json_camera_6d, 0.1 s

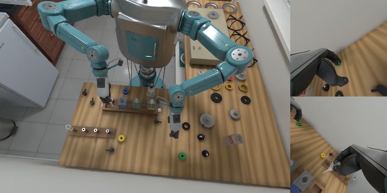R -180 7 703, -1 43 90, -3 90 -43, 0, tips 15 38 124, 24 56 125, 7 49 125. L 137 167 755, -2 44 90, -15 -89 43, 54, tips 15 -13 124, 24 -81 126, 7 -81 125. Base. Camera 893, 1 -43 -90
{"right": {"position": [-0.180, 0.007, 0.703], "rotation": [0.999, 0.032, -0.007, -0.032, 0.900, -0.435], "gripper": 0.000, "thumb": [0.015, 0.038, 0.124], "index": [0.024, 0.056, 0.125], "middle": [0.007, 0.049, 0.125]}, "left": {"position": [0.137, 0.167, 0.755], "rotation": [-0.988, 0.129, -0.080, -0.151, -0.891, 0.428], "gripper": 0.054, "thumb": [0.015, -0.013, 0.124], "index": [0.024, -0.081, 0.126], "middle": [0.007, -0.081, 0.125]}, "base": [0.000, 0.000, 0.000]}

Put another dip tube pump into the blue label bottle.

{"right": {"position": [-0.151, -0.025, 0.713], "rotation": [1.000, -0.021, 0.011, 0.024, 0.904, -0.427], "gripper": 0.000, "thumb": [0.015, 0.043, 0.122], "index": [0.023, 0.051, 0.123], "middle": [0.006, 0.048, 0.125]}, "left": {"position": [0.162, 0.213, 0.758], "rotation": [-0.993, 0.098, -0.066, -0.117, -0.895, 0.431], "gripper": 0.054, "thumb": [0.015, -0.013, 0.124], "index": [0.024, -0.081, 0.126], "middle": [0.007, -0.082, 0.125]}, "base": [0.000, 0.000, 0.000]}
